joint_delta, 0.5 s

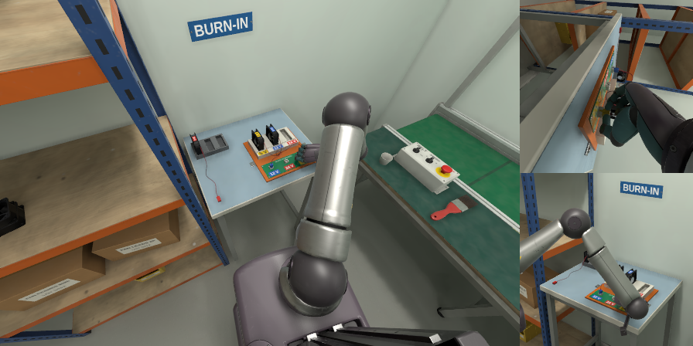R joints 30 61 -21 86 -97 -89 -31, 559 -199 25, 81 20 -56, -19 98 8, 2, tips 16 35 106, 19 58 109, 7 45 63, -10 43 56, -22 42 51. Torso joints 630. Base. Camera 13 133 707, 57 -15 -80, -26 -97 0

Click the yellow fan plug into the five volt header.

R499498500502500501497527t499479504i497524503m500499506r500499503l500499504 B500500500
